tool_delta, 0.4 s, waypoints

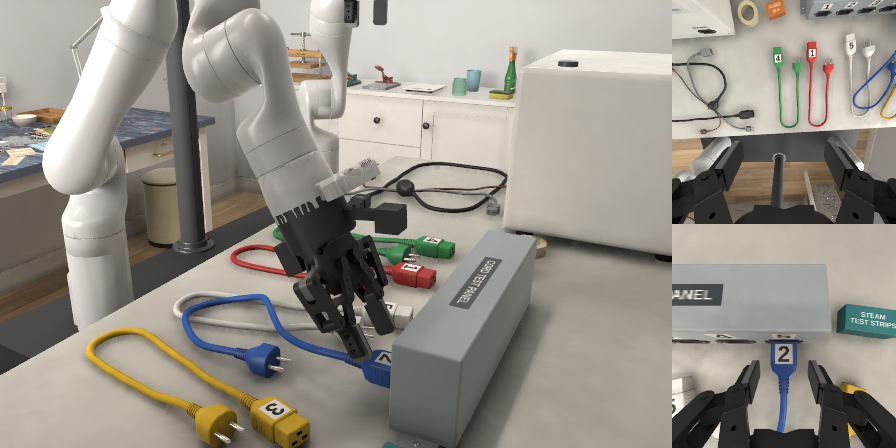R 35 331 586, 44 87 -23, -46 0 -89, 54. L 47 38 1028, 0 100 0, -52 0 -86, 85. Camera 414, 0 34 94, 100 -1 0

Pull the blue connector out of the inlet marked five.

R500500531 L500500500
